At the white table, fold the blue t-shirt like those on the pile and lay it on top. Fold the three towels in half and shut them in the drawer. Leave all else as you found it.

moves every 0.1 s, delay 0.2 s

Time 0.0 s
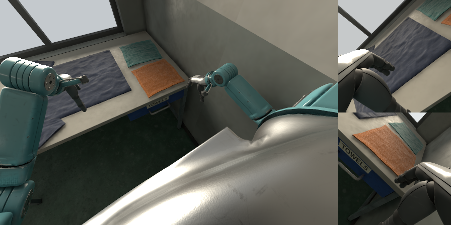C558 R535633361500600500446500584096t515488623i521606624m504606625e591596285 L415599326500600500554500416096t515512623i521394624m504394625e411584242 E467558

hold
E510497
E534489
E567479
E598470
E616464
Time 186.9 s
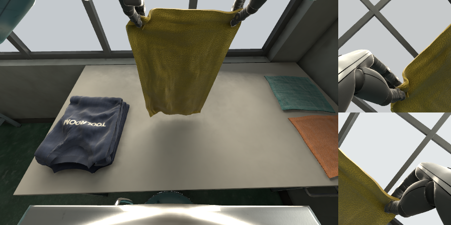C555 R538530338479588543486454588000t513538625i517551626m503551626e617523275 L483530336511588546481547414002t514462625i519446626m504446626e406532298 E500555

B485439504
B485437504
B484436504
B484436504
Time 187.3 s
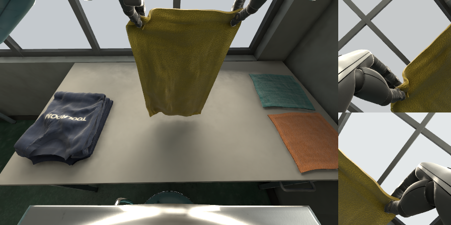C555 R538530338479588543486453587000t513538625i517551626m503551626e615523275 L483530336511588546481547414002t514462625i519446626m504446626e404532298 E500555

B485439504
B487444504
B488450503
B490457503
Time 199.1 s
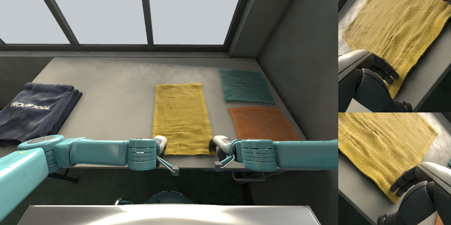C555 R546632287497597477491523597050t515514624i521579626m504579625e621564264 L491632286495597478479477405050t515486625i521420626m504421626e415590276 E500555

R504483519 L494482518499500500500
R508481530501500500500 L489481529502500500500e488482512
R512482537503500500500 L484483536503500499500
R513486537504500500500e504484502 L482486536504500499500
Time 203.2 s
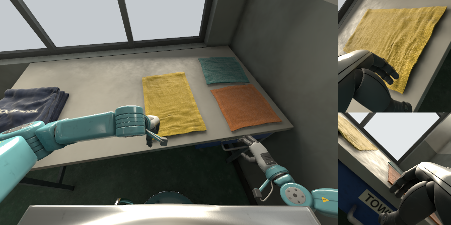C555 R581640298492584554486445583043t515518624i521576626m504576625e633556237 L484621303496598479479479405050t515486625i521420626m504421626e409581281 E500555

R515530497516500503500
R512525498513500502500
R509518498508500501500
R505509500504500500500
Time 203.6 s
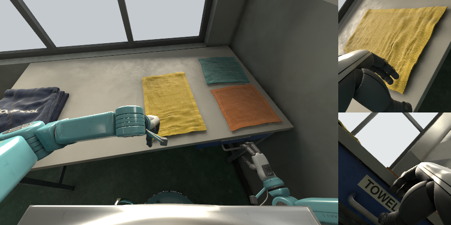C555 R588652297487568572489427567043t515518624i521576626m504576625e627571240 L484621303496598479479479405050t515486625i521420626m504421626e409581281 E500555

hold
hold
hold
hold
hold
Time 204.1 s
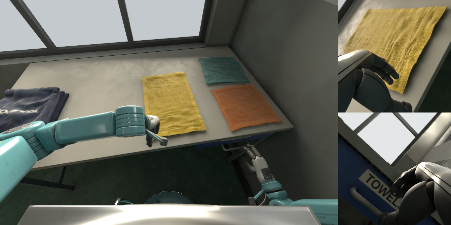C555 R589655297487564576489423563043t515518624i521576626m504576625e623577241 L484621303496598479479479405050t515486625i521420626m504421626e409581281 E500555

R501500501
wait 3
R499503503
R499506507499500500500
R498509510498500500500
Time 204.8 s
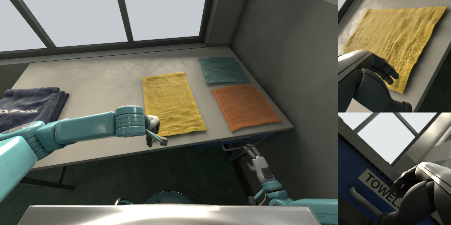C555 R590655297487564575489423563043t515518624i521576626m504576625e623577241 L484621303496598479479479405050t515486625i521420626m504421626e409581281 E500555

R498511512498500499500
R497512513498500499500
R497512513497500500500
R498512514497501500500
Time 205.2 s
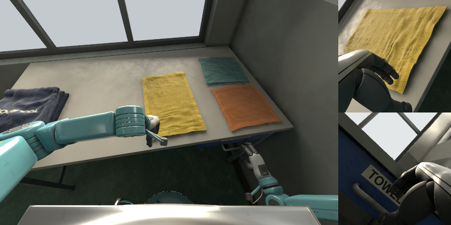C555 R589659301488566574489425565043t515518624i521576626m504576625e621579243 L484621303496598479479479405050t515486625i521420626m504421626e409581281 E500555

R498511513498501500500
R498509510498500500500
R499506507
R500504504
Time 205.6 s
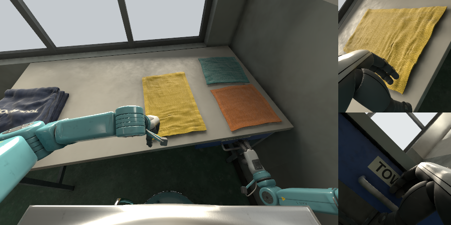C555 R588664307488568572489427568043t515518624i521576626m504576625e618583245 L484621303496598479479479405050t515486625i521420626m504421626e409581281 E500555

hold
hold
hold
Rt500505500i500495500m500495500
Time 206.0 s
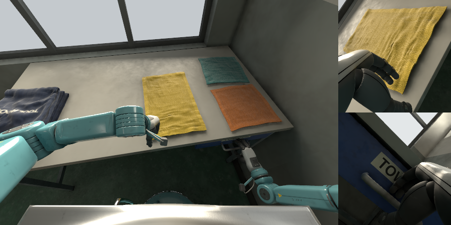C555 R588666309488569571489428568043t515518624i521576626m504576625e617584246 L484621303496598479479479405050t515486625i521420626m504421626e409581281 E500555

hold
Ri500494500m500495500
Rt500504500i500494500m500495500
Rt500504500i500494500m500495500
Rt500504500i500494500m500495500
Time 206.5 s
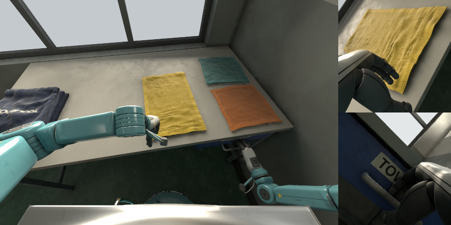C555 R588666309488569571489428568033t515522624i521570626m504571625e617584246 L484621303496598479479479405050t515486625i521420626m504421626e409581281 E500555

Rt500505500i500494500m500495500
Rt500505500i500494500m500495500
Rt500505500i500494500m500495500
Rt500505500i500494500m500495500
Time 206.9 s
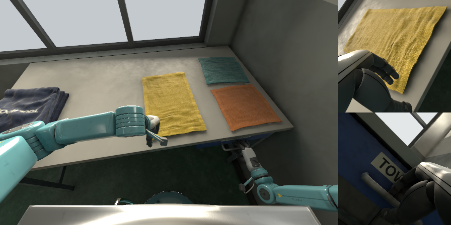C555 R588666309488569571489428568022t515527625i521563626m504565625e617584246 L484621303496598479479479405050t515486625i521420626m504421626e409581281 E500555

Rt500505500i500494500m500495500
Rt500505500i500494500m500495500
Rt500505500i500494500m500495500
Rt500505500m500495500
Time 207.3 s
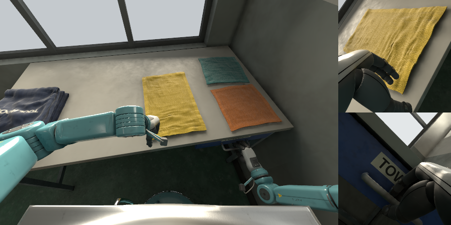C555 R588666309488569571489428568009t515533625i521556626m504559625e617584246 L484621303496598479479479405050t515486625i521420626m504421626e409581281 E500555

Rt500505500i500497499m500495500
Rt500502500i500496499m500498500
Rt501511496i499489496m500497498
Rt502522490i498482492m501495496
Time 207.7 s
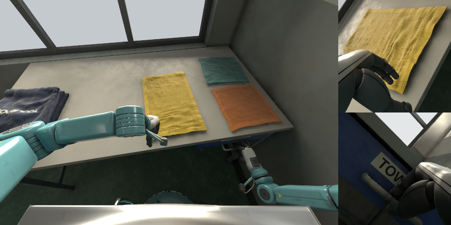C555 R588666309488569571489428568001t515537625i522553626m504553626e617584246 L484621303496598479479479405050t515486625i521420626m504421626e409581281 E500555

Rt503529486i497477489m501492495
Rt503527487
R500498499500500499500m500495498
Ri498479490m500496498
hold
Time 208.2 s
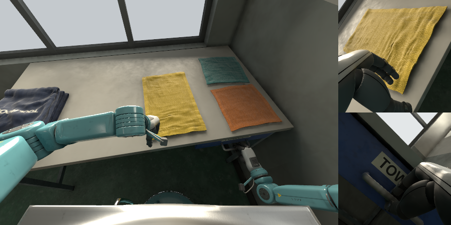C555 R587666309488569571489428569000t515540623i521550625m505549623e617584246 L484621303496598479479479405050t515486625i521420626m504421626e409581281 E500555

hold
R500499498
R500499496
R501498494
R501498493
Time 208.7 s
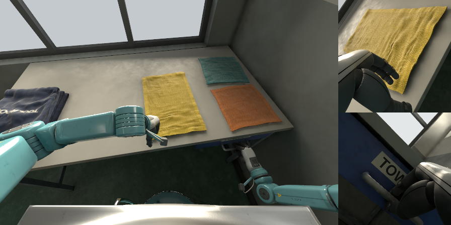C555 R587666309488569571489428569000t515540624i522551626m505549623e617584246 L484621303496598479479479405050t515486625i521420626m504421626e409581281 E500555

R501499491
R501499488
R502498486
R502498485
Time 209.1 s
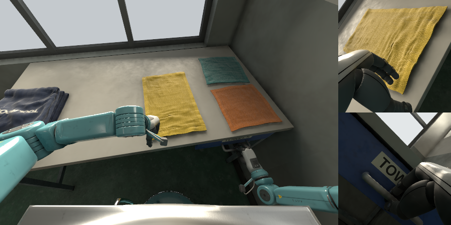C555 R588666307488569571489428568000t515540623i522551626m505549623e617584246 L484621303496598479479479405050t515486625i521420626m504421626e409581281 E500555

R502498486
R502498487
R501498490
R501498494
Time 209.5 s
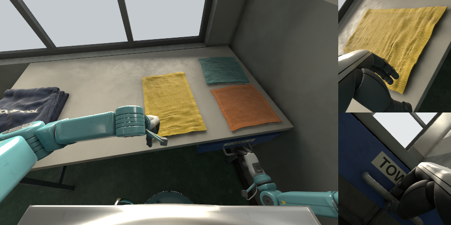C555 R589666302488570571489428569000t515540624i522551626m505549623e618583244 L484621303496598479479479405050t515486625i521420626m504421626e409581281 E500555

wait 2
R500498498
R501498495
R501499490
R502499486
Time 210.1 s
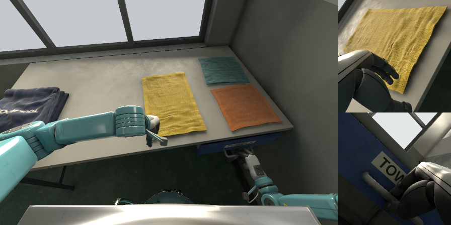C555 R589666300488570571489428569000t515540624i522551626m505549623e618583243 L484621303496598479479479405050t515486625i521420626m504421626e409581281 E500555

R503498482
R503498480
R503499478
R504499476
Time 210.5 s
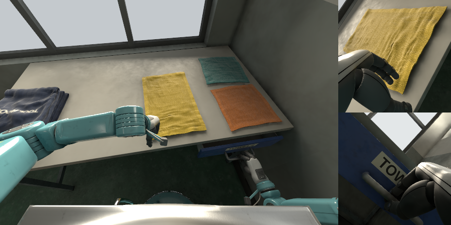C555 R590666296488570571489428569000t515540624i522551626m505549623e619583241 L484621303496598479479479405050t515486625i521420626m504421626e409581281 E500555

R504498475
R504498475
R504499475
R504498474
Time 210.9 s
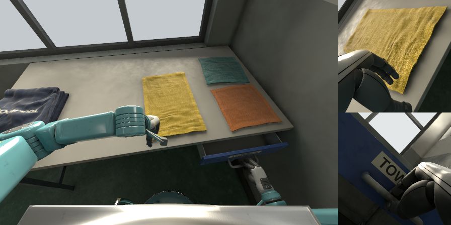C555 R591666287488570571489428569000t515540624i522551626m505549623e620583237 L484621303496598479479479405050t515486625i521420626m504421626e409581281 E500555

R504498474
R504499474
R504499475
R504498474
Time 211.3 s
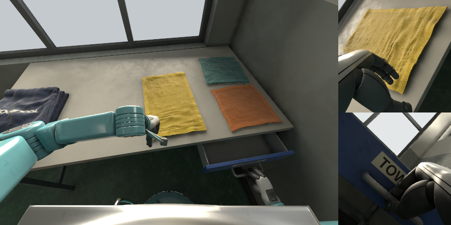C555 R593666277488570571489428569000t515540624i522551626m505549623e620583233 L484621303496598479479479405050t515486625i521420626m504421626e409581281 E500555

R504498474
R505499474
R504498475
R504498476
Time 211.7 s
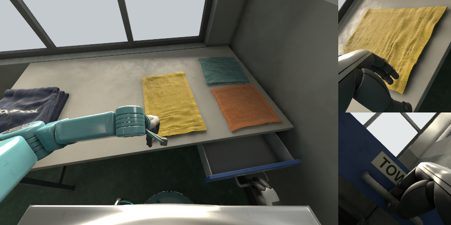C555 R594666267488570571489428569000t515540623i522551626m505549623e620584229 L484621303496598479479479405050t515486625i521420626m504421626e409581281 E500555

R504499477
R504498480
R503498483
R503499487
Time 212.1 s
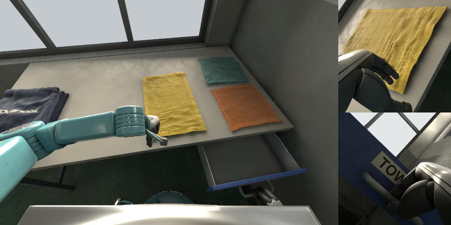C555 R596666258488569571489428569000t515540623i522551626m505549623e619585226 L484621303496598479479479405050t515486625i521420626m504421626e409581281 E500555

R502499490
R501498494
hold
hold
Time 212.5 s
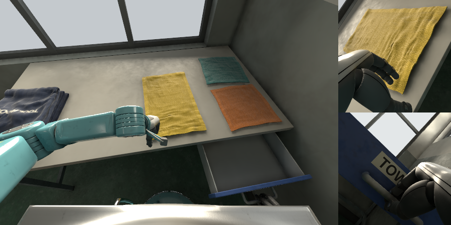C555 R597666252488569571489428569000t515540623i522551626m505549623e618585223 L484621303496598479479479405050t515486625i521420626m504421626e409581281 E500555

R501498498
R501498496
R501498494
R502498492499500500500
R502498492
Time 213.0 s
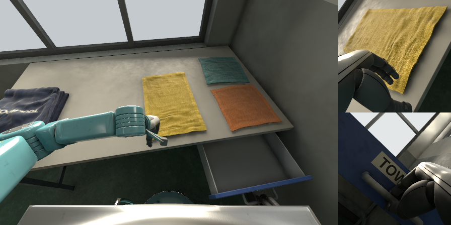C555 R597666252488570571489428569000t515540623i522551626m505549623e618585223 L484621303496598479479479405050t515486625i521420626m504421626e409581281 E500555

R502498492
R502498493
R502498492499500499500
R502498492
